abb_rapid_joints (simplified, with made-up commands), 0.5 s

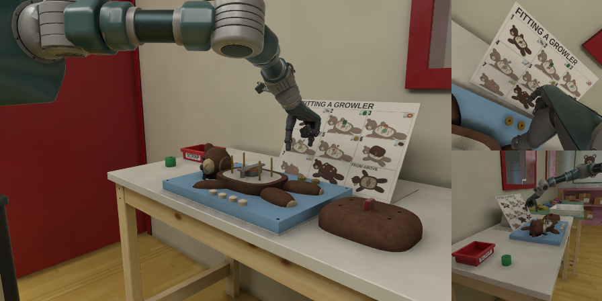R joints 87 73 -104 84 61 -47 53, 583 -481 113, -1 0 -100, 90 -44 -1, 53, tips 15 -2 124, 15 88 123, 6 44 75, -10 40 66, -21 39 60. Torso joints 751. Base. Camera -402 -799 308, 84 50 -20, 50 -86 -2
MoveAbsJ [86.9,72.8,-104.1,83.9,61.2,-46.5,52.6], v10, fine, tool0;
g_MoveTo 52.9;
Set_thumb [15.0,-1.9,124.4];
Set_index [15.3,88.3,122.9];
Set_middle [6.3,43.7,74.6];
Set_ring [-9.8,40.3,66.1];
Set_little [-21.0,39.2,59.8];
Set_torso [751.2];
Set_base [0.0,0.0,0.0];

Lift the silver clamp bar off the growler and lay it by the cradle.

MoveAbsJ [89.4,67.5,-105.5,98.8,50.3,-82.7,105.6], v200, fine, tool0;
g_MoveTo 26.1;
Set_thumb [16.3,18.5,106.3];
Set_index [16.8,75.0,107.2];
Set_middle [6.6,43.7,74.4];
Set_ring [-9.9,40.3,66.2];
Set_little [-21.6,38.9,59.9];
Set_torso [749.6];
Set_base [0.1,0.0,0.0];
